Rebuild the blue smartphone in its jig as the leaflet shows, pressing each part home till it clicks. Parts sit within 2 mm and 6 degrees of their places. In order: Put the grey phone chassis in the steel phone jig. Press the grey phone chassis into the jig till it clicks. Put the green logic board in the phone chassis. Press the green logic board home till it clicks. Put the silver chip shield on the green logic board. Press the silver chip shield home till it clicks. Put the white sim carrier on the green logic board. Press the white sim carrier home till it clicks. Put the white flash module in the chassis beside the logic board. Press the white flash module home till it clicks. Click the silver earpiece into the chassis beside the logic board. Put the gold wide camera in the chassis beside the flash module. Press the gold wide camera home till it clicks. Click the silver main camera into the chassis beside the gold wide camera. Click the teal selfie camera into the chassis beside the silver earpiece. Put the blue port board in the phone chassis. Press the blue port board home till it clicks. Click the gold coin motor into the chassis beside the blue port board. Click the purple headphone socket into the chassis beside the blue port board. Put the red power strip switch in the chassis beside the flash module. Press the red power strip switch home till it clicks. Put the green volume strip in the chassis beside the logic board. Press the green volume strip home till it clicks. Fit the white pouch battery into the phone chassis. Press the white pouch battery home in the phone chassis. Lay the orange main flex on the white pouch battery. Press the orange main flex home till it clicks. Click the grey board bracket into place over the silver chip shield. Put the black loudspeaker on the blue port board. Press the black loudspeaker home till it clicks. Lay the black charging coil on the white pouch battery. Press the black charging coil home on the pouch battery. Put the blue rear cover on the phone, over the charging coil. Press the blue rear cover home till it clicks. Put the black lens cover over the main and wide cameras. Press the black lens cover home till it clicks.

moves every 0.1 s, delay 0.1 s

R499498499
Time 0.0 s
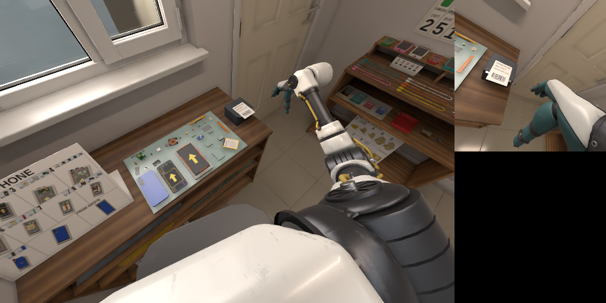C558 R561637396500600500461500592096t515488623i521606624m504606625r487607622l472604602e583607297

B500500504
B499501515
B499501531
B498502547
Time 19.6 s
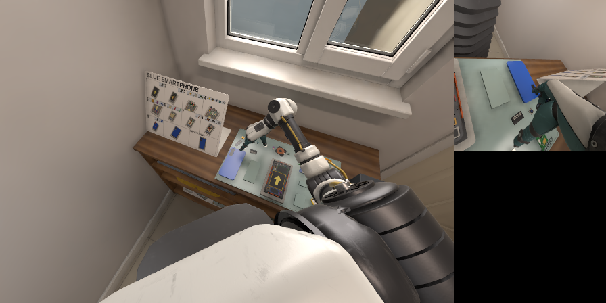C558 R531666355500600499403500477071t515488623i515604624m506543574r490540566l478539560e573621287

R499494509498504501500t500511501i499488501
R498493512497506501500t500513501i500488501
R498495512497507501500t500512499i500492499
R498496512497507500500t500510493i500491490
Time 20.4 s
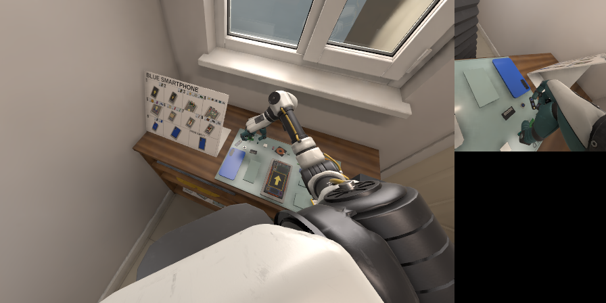C558 R530664363497600493400497491029t516516608i516577608m506543574r490540566l478539560e569618294

R499498512497506500500t500504499i501496498m501500498r500500498l501500498
R499499512497506500500t500501499i500499499m501500500r500500501l501500500
R498499512498506501500t500506497i501494498m500500499r500500499l500500499
R499500512498507501500t501508497i501493498m500500497r500500497l500500498
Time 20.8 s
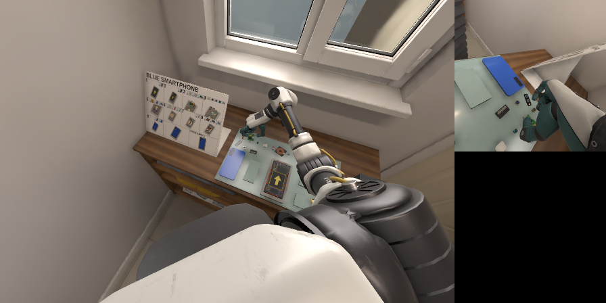C558 R530664368496599488400496500023t516520607i517573607m506543573r490540566l479539559e566617298

R499501512498507501500t500500499i500499500m500500501r500500501l500500501
R500504512497507500500t500503500i500497500m500500499r500500499l500500499
R499507512497506500500t500497501i499503502m500500503r500500502l500500502
R499510512498506500500
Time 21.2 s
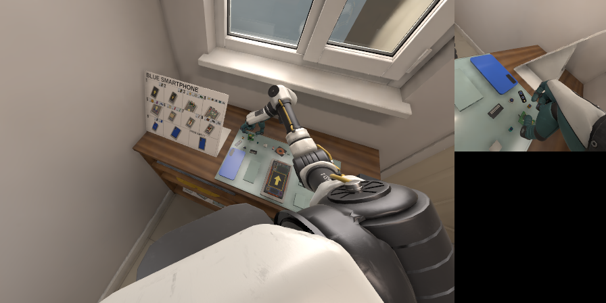C558 R530666373494599485401495509018t516524606i517569607m506543573r490540565l478539558e562615302

R498513511498505501500
R499514509498505501500t500499500
R499516506498504500500
R500517504500503500500
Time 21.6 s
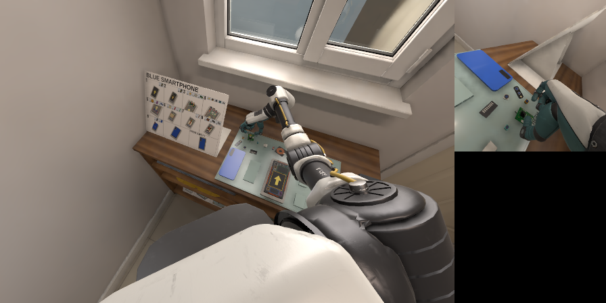C558 R530672377492598482401494515021t517521606i517572608m506543575r490540566l478539560e557613306

R499517502500502500500
R500512501
R499506500
hold
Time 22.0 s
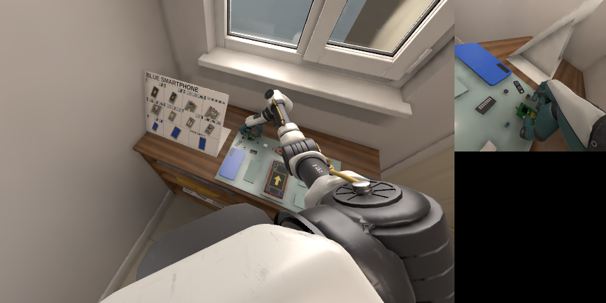C558 R530677378491598482402494517021t517521606i517572608m506543575r490540566l478539560e554611309

hold
hold
hold
R503500498
R505502498
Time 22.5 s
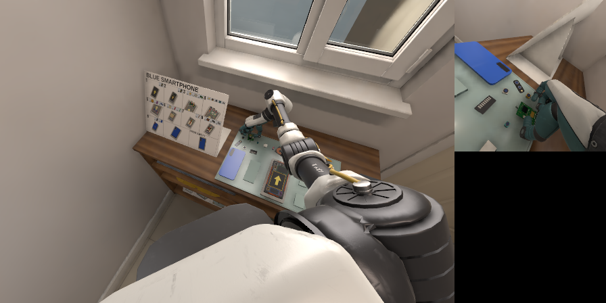C558 R530678378491598482402494517021t517521606i517572608m506543575r490540566l478539560e554611309

R505504498
R502504498
R501502498
R500501498
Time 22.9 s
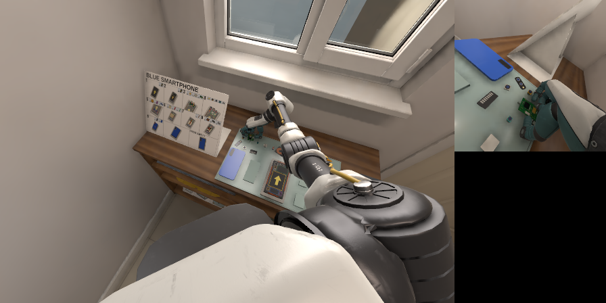C558 R531680378491598482402494517021t517521606i517572608m506543575r490540566l478539560e554611310

hold
hold
hold
Rt501506500i501494500
Rt501512500i502489500
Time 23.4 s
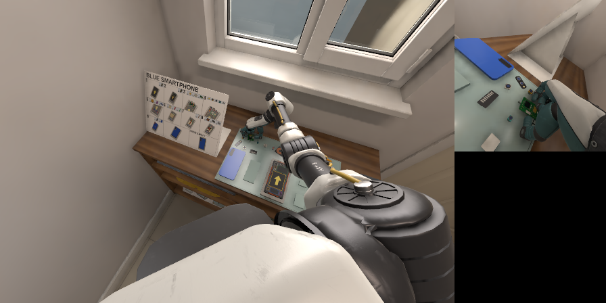C558 R531680378491598482402494517020t517522606i517571608m506543575r490540566l478539560e554610310

Rt501509500i501494500
Rt500499500i500500499m500500498r500500499l501500499
R499499498t500499499m500500497r500501498l501500497
Rm500500497r500500497
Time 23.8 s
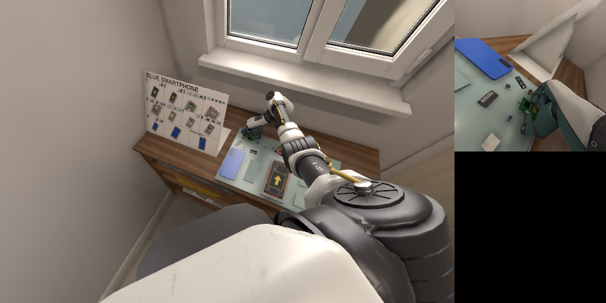C558 R531680378491598482402494517015t517526607i517568608m506543573r490540565l479539559e554610310

R499497499t500501499i500498499m500500497r500500497
R500495499r500500498l500501498
R500493498
R500491498t500501500i500498500r500501499
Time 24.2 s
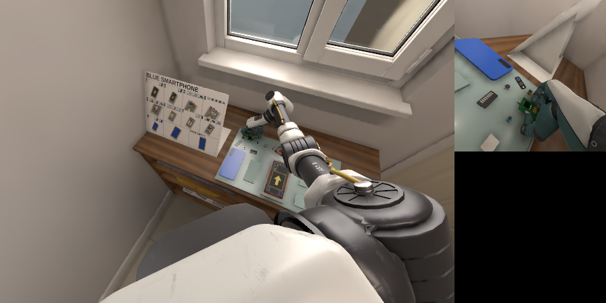C558 R532679378491598482402494517014t517526606i517567607m506543570r490540562l479540556e554611310

R499490498m500500499
R499492498
hold
hold
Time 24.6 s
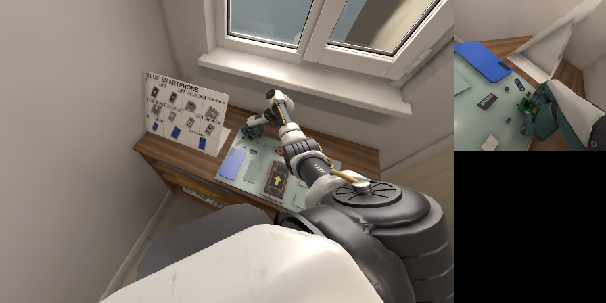C558 R531677378491598482402494517014t517526607i517567608m506543569r490541561l479540556e555611308

hold
R502491497500503499500
R504484493501507499500
R508482487501512499500
R510484482501516499500
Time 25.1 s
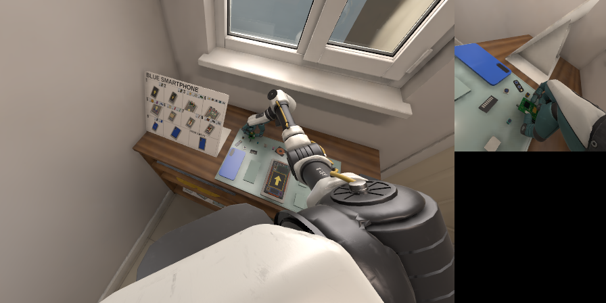C558 R533673376491598484403495525014t517526607i517567608m506543569r490541561l479540556e562615302

R512489479500519498500
R513493478500521498500
R513496478500521499500
R513498478500521499500
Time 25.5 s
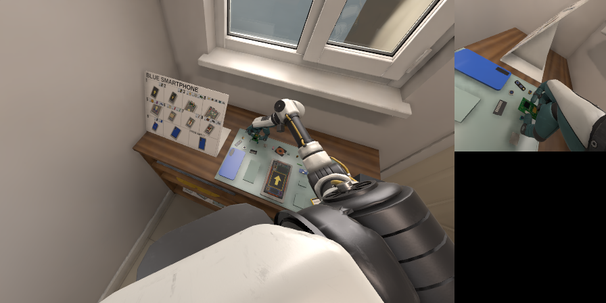C558 R538671369490599486413498549014t517526607i517567608m506543569r490541561l479540556e577618287

R513498478500522498500
R513499478501522498500
R512499478501521498500
R512499478500521498500
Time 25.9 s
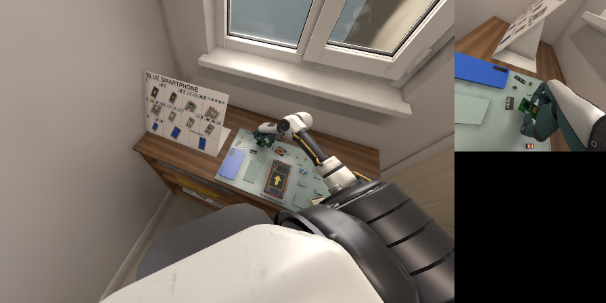C558 R543670361489599490430499571014t517526607i517567608m506543569r490541561l479540556e590615274

R512499478500522498500
R513499478500522498500
R512499478501521498500
R512498479501521498500
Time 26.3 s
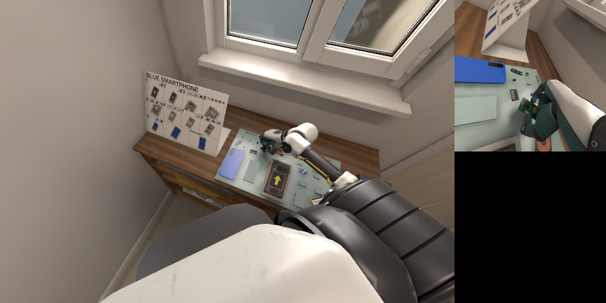C558 R548670353489599494453500588014t517526607i517567608m506543569r490541561l479540556e599611263

R512499479501521499500
R512499479500522499500
R512499479500522498500
R512499479500522498500
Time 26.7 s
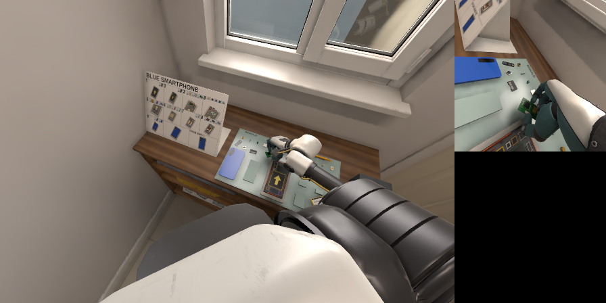C558 R553670345490599498479500598014t517526607i517567608m506543569r490541561l479540556e603608254

R513500479500522497500
R513500479500521498500
R512499479500521498500
R512500479500521498500
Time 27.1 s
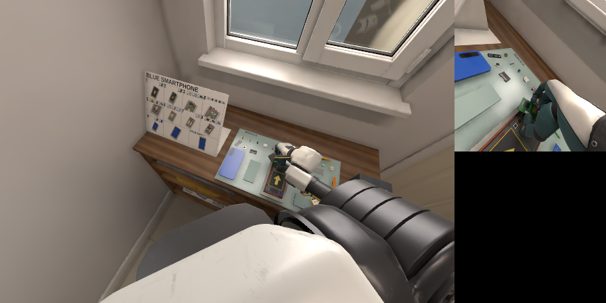C558 R558670337492600501507500600014t517526607i517567608m506543569r490541561l479540556e603607245

R511501480500521497500
R510503482500520497500
R508505485500516498500
R506506488500512499500
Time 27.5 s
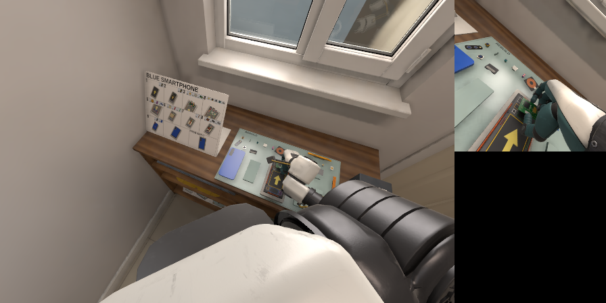C558 R562671330495600503532499595014t517526607i517567608m506543569r490541561l479540556e598611237

R504505493500507499500
R502503497500504499500
hold
R498500501
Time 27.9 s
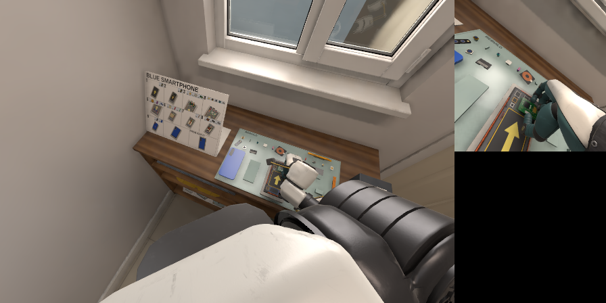C558 R564673328496600503539499592014t517526607i517567608m506543569r490541561l479540556e595613234

hold
hold
R499499500
R499500500500500501500
R498501501502499503500
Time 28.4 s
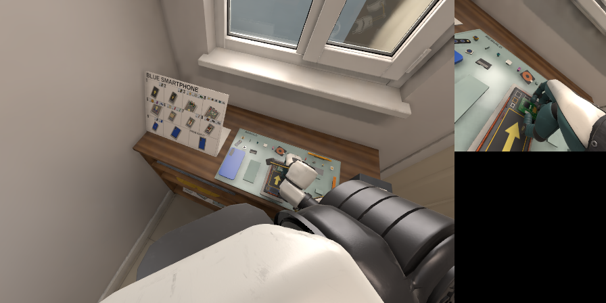C558 R564673328496600503539499592014t517526607i517567608m506543569r490541561l479540556e595613234

R498502502502499504500
R498503501
hold
R498501501
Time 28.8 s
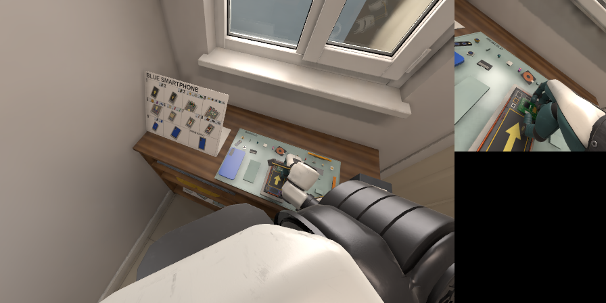C558 R563675329492600505538498593014t517526607i517567608m506543569r490541561l479540556e596612234

hold
hold
hold
Ri500499499
Rt499500500i500499500
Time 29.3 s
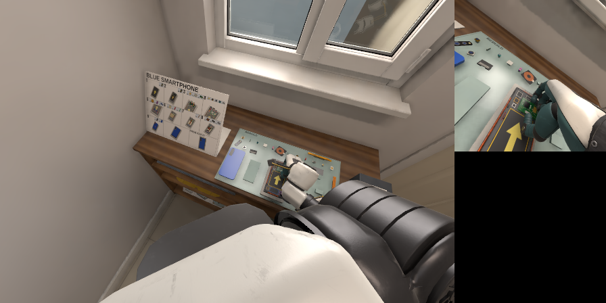C558 R563675329492600505538498593014t517526606i517567608m506543569r490541561l479540556e596612234

Rt500498500i500502500
Rt500496501i500504500
hold
Rt500497500
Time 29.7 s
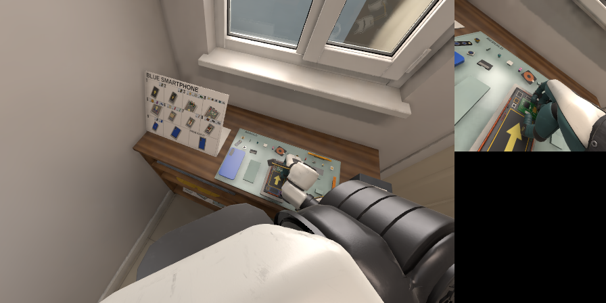C558 R563675329492600505538498593017t517524606i517570608m506543569r490541561l479540556e596612234

hold
Rt500498500
Rt499498500
R499499500i499500500
R499498500
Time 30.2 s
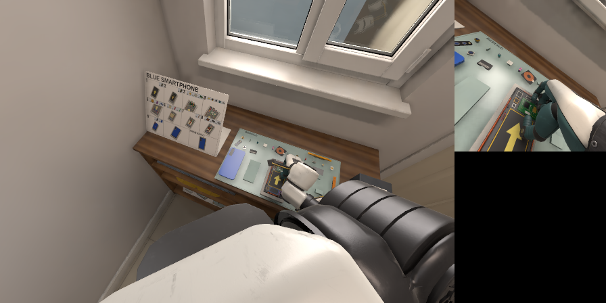C558 R563675329492600505538498593021t517521606i517571608m506543569r490541561l479540556e596612234

R499496500
R498495499500500499500t500501500m500500501r500500501l500500501
R496495496499500498500m500500503r500500502l500500502
R494497492498500497500m500500504r500499503l500499503
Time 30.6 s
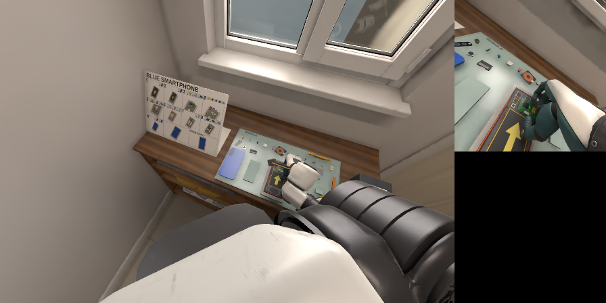C558 R563674328493600505538498593020t517522606i517571608m506543570r490541562l479540556e596612233

R492498488496500495500t500501500r500500502
R491498488496500495500m500500502r500500502
R493498492497500496500r500500502l500500501
R496499496
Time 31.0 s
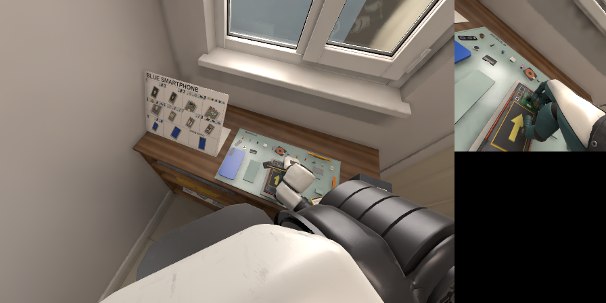C558 R561673324499600500538500593019t516523606i517571608m506543574r490541565l478539559e589617229

R498499499499500499500
hold
R499499501
hold
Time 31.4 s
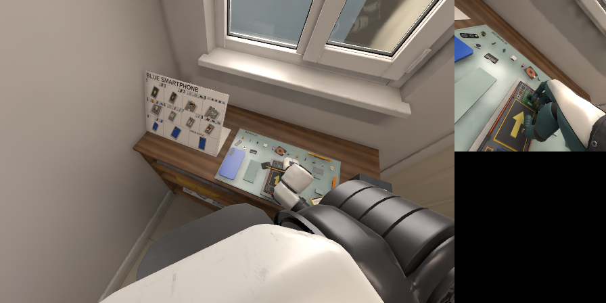C558 R561673324499600500538501593019t516523606i517571608m506543574r490540566l478539559e588618229

hold
R499502500500500499500
R499504500
R499505500
R498504501
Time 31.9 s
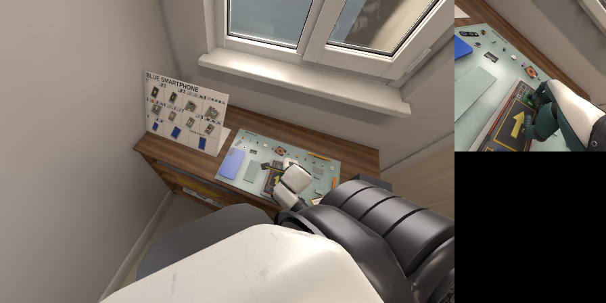C558 R561674324500600500538500593019t516523606i517571607m506543574r490540566l478539559e587619229

R499504500500500500500
R499504500i500501501
hold
hold
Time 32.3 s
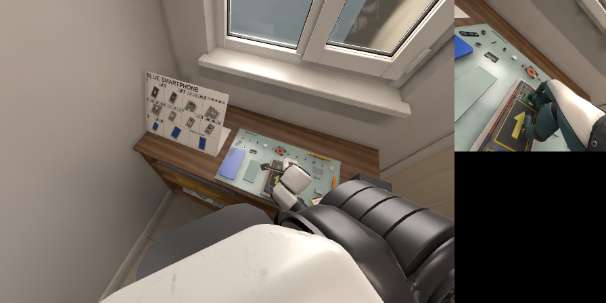C558 R561675324500600501538499593019t516523606i517570606m506543574r490540566l478539559e586619229

hold
R498497503t501505500i500497502
R496492509
R492489523i500496501
R488490535500501500500i500498499r500500499
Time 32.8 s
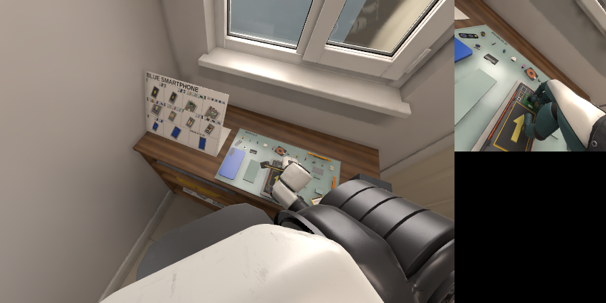C558 R560673327500600500538500593013t517527606i517567608m506543574r490540566l478539559e586620232

R485494545t500504499i501495498m500500498r500500497l501500498
R484497549t499498500i500498500m500500501r499500500l501500500
R484498550500501499500t500502499i501496499m500500499r500500499l500500499
R484499550t500499501i499502501m500501502r500500502l500500501
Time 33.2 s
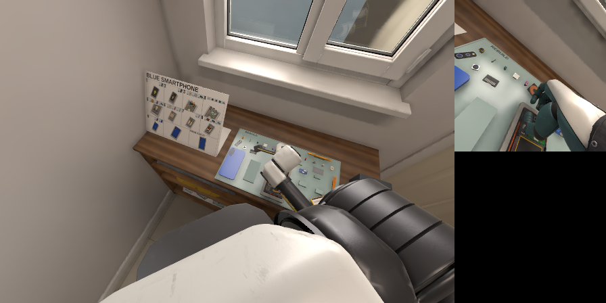C558 R555672345500600500539500592010t517528606i518564607m506543573r490540565l479539559e574630247

R484501548501501500500
R486504544501501500500i499503501
R489508534t500499500i500501500
R492511524
